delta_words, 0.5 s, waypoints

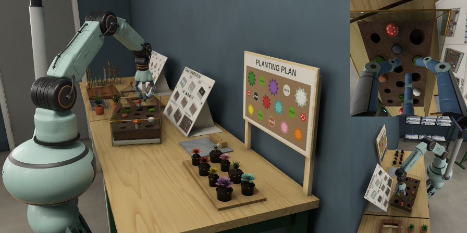R -180 474 1780, -2 100 7, 88 5 -47, 38, tips 0 -27 146, 23 13 146, -23 13 147. Base. Camera 626, -1 32 95, 100 4 0

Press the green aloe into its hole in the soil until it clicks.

R right 84 up 6 near 153 tipnear 1 ccw 5 open 4t500497500i503502500m497502500 B500500500
